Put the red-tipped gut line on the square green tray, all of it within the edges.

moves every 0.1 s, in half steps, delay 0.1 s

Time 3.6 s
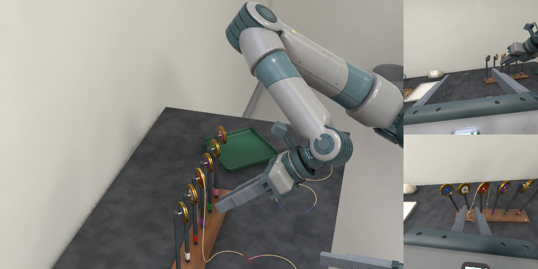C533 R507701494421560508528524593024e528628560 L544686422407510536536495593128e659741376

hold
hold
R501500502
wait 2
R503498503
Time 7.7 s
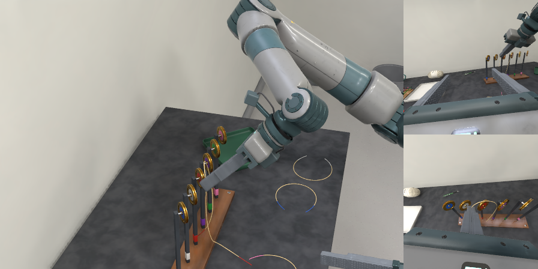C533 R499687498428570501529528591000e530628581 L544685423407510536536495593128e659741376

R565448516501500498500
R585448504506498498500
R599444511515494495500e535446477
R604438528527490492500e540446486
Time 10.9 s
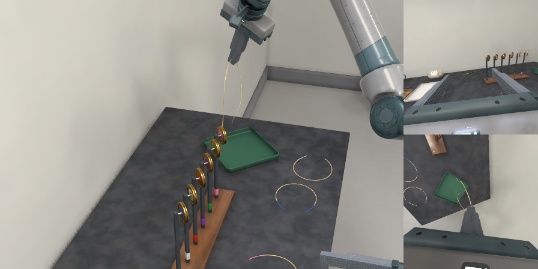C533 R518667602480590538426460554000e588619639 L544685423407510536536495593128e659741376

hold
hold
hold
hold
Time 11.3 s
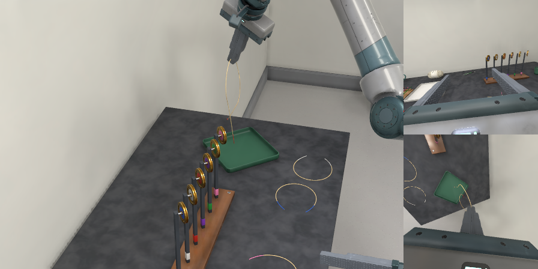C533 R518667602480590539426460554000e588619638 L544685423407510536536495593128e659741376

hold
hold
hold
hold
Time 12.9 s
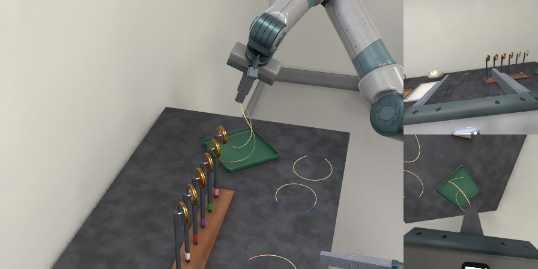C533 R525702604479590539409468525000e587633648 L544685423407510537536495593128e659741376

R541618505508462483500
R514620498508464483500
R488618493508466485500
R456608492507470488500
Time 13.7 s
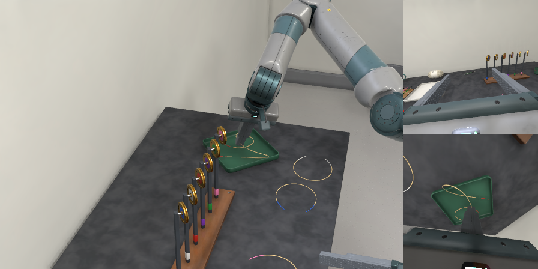C533 R520735605480590539402482492000e573648650 L544686423407510536536495593128e659741376

R464512556503490497500
R478502540
hold
hold
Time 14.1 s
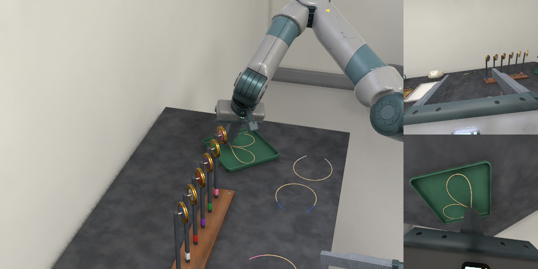C533 R515738613480590539402484486000e576646650 L544685423407510536536496593128e659741376

hold
hold
hold
R502498499500500500514
hold
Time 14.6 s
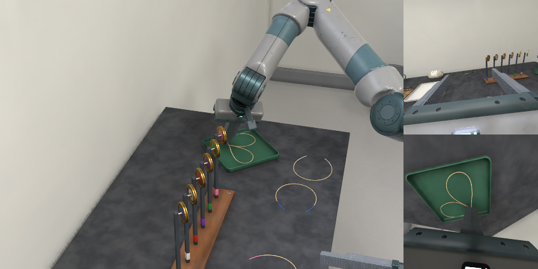C533 R514738614480590539402484486000e576646651 L544685423407510536536495593128e659741376

hold
hold
R505486496
R508466491
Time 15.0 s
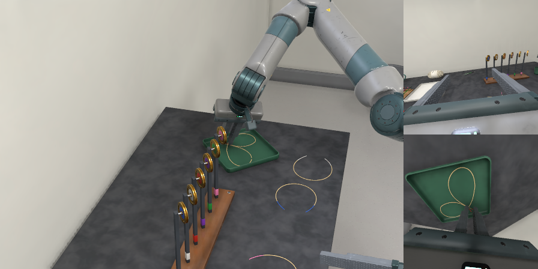C533 R514738614480590539402484486014e576646650 L544685423407510536536495593128e659741376

R511438486500500500512
R515412479
R516392477500500500525
R517378472
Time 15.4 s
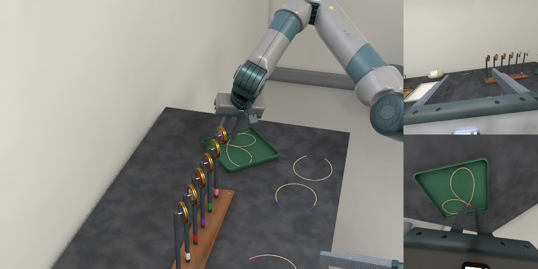C533 R515731612480590539402484486026e578644650 L544685423407510536536495593128e659741376

R517382474500500500510
R514400477
R512430484
R508460491
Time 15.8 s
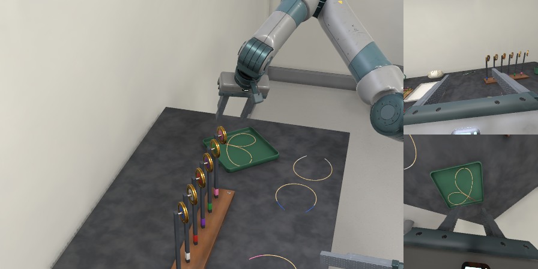C533 R517713608480590539402484486060e581639649 L544685423407510536536495593128e659741376

R505480496
hold
hold
hold
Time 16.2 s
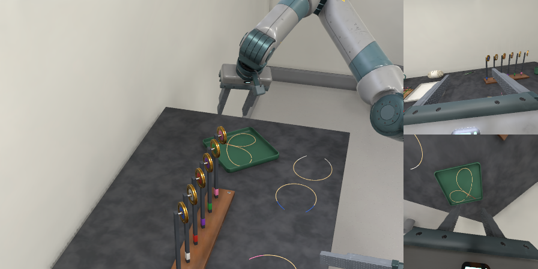C533 R518708607480590539402484486060e582637648 L544685423407510536536495593128e659741376

hold
hold
hold
hold
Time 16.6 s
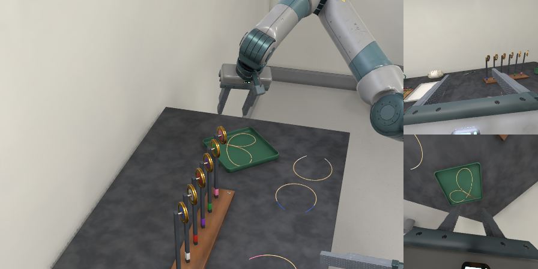C533 R518708607480590539402484486060e582637648 L544685423407510536536495593128e659741376

hold
hold
hold
hold
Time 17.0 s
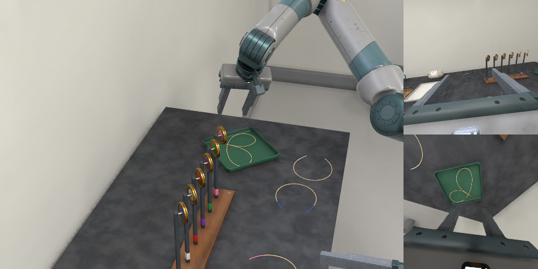C533 R518708607480590539402484486060e582637648 L544685423407510536536495593128e659741376

done
